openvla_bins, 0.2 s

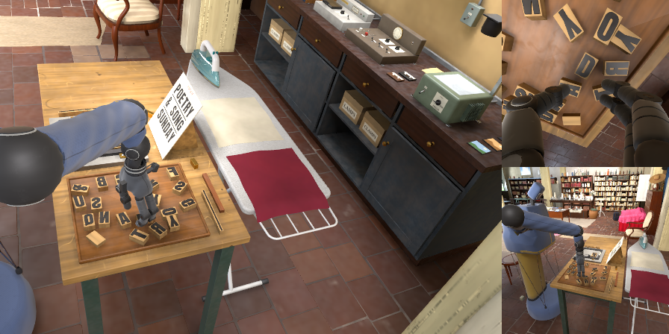R -356 137 1260, -19 73 65, 75 54 -39, 53, tips 0 -38 176, 15 37 178, -15 37 178. Base. Camera 1917, 18 -74 -64

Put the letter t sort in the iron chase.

135 145 116 133 109 111 89 128 128 128 128 128 128 128 128 128 128 128 128
